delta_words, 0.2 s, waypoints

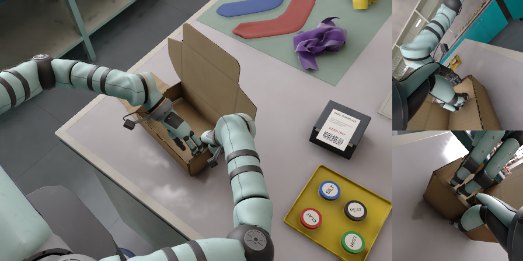R -8 905 545, 8 99 -11, -62 14 77, 3, tips 13 32 103, 18 47 104, 7 48 103. L -70 841 528, 23 96 -15, -79 28 55, 29, tips 13 -20 104, 18 -58 105, 4 -64 107. Base. Camera 924, -5 82 57, 100 6 0

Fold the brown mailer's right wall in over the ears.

R down 4 cw 1 tipleft 1 close 3t503514493i499492497m498494497 L down 14 away 3 tipaway 1 tipleft 2 close 15t500500500i500500500m499513498 B500500500
